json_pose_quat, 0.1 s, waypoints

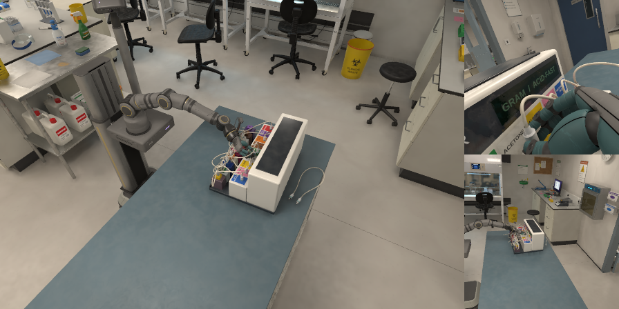R 803 13 1019, 87 22 -43, 26 -96 4, 8, tips 13 29 104, 20 49 105, 6 49 105. Base. Camera 1164 -838 1977, -34 60 -72, 88 48 -1
{"arm": {"position": [0.803, 0.013, 1.019], "rotation": [0.055, -0.837, -0.122, -0.530], "gripper": 0.008, "thumb": [0.013, 0.029, 0.104], "index": [0.020, 0.049, 0.105], "middle": [0.006, 0.049, 0.105]}, "base": [0.000, 0.000, 0.000]}

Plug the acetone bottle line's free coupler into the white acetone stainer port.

{"arm": {"position": [0.801, 0.012, 1.003], "rotation": [0.060, -0.837, -0.120, -0.530], "gripper": 0.000, "thumb": [0.014, 0.043, 0.099], "index": [0.019, 0.042, 0.102], "middle": [0.004, 0.042, 0.102]}}
